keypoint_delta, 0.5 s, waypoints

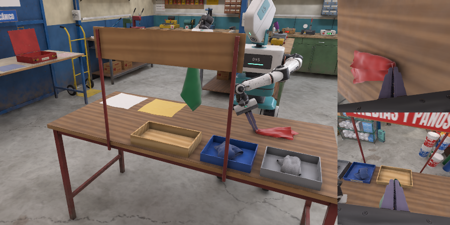R 154 281 1561, -33 64 -69, -90 0 43, 3. L 506 693 1403, 44 89 -14, -89 45 6, 3. Base. Camera 1523, 0 39 92, 100 0 0

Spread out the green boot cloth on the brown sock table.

R500500500505500498497500502 L492505500495501501503497500 B500500500
